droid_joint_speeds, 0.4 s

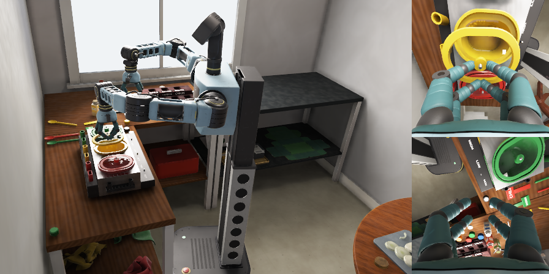R joints 109 69 -100 117 -81 94 -126, 418 -283 278, 0 0 -100, 99 -12 0, 30, tips 18 -23 131, 19 23 131, -19 23 131, -19 -23 131. L joints 96 7 -102 72 -81 82 -98, 506 -15 197, -1 1 -100, -95 -32 0, 15, tips 19 16 130, 19 -16 130, -19 -4 126, -19 5 126. Torso joints 751. Base. Camera 258 1417 1013, -12 -86 -49, -99 10 6

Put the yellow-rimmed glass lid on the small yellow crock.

[0.00, 0.00, 0.00, 0.00, 0.00, 0.00, 0.00, 0.73, 0.000, 0.000, 0.000, 0.000, 0.000, 0.000, 0.000, 0.000, 0.000, 0.000, 0.000, 0.000, -0.08, -0.14, -0.02, -0.13, -0.03, -0.04, -0.04, 1.00, 0.000, 0.000, 0.000, 0.000, 0.000, 0.000, 0.000, 0.000, 0.000, 0.000, 0.000, 0.000, 0.000, 0.000, 0.000, 0.000]
